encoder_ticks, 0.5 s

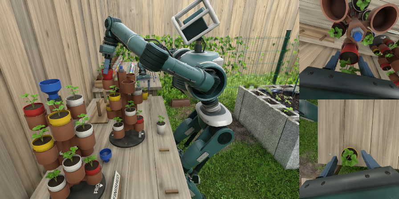R joints 78 92 -91 111 -76 77 -90, 327 -401 91, -7 30 -95, 97 25 1, 74. L joints 120 26 -88 81 -78 101 -125, 512 116 401, 26 0 -97, 1 100 0, 55. Torso joints 299. Base. Camera 341 955 611, -4 -91 -41, -100 5 -2
2940,3096,1015,3306,1188,2927,1025,74,3413,2346,1048,2965,1161,3195,628,55,299,0,0,2048

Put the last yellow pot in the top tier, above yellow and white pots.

2910,3083,994,3293,1175,2880,1013,74,3388,2363,1040,3006,1145,3169,648,52,299,0,0,2048
